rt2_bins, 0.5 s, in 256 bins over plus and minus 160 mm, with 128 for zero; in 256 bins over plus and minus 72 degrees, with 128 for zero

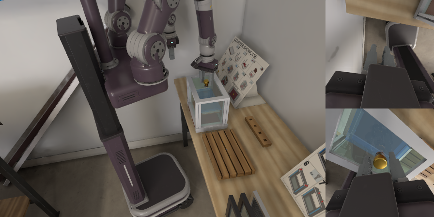R 384 -68 231, 0 0 -100, 44 -90 0, 40. L 342 240 262, 0 0 -100, -31 -95 0, 16. Base. Camera -127 -812 813, 25 73 -64, 90 -41 -12

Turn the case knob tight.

0 127 128 128 129 128 228 146 128 128 128 128 128 128 212 128 128 128
